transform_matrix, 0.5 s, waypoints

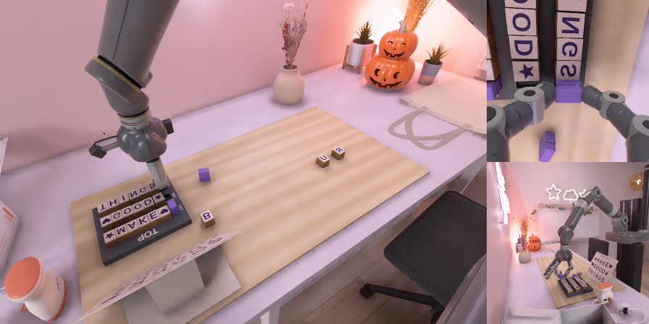R 714 119 71, 14 -1 -99, 98 -12 14, 24, tips 0 -24 176, 30 108 169, 0 23 178, -30 108 170. Base. Camera 208 214 510, 61 -44 -66, -62 -78 -5
matrix: 0.121 0.983 0.137 0.714 0.993 -0.121 -0.009 0.119 0.008 0.137 -0.990 0.071; gripper: 0.024; thumb: 0.000 -0.024 0.176; index: 0.030 0.108 0.169; middle: 0.000 0.023 0.178; ring: -0.030 0.108 0.170
base: 0.000 0.000 0.000

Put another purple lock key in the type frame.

matrix: 0.120 0.986 0.111 0.712 0.993 -0.120 -0.010 0.118 0.003 0.112 -0.994 0.067; gripper: 0.009; thumb: 0.000 -0.019 0.174; middle: 0.000 0.017 0.176
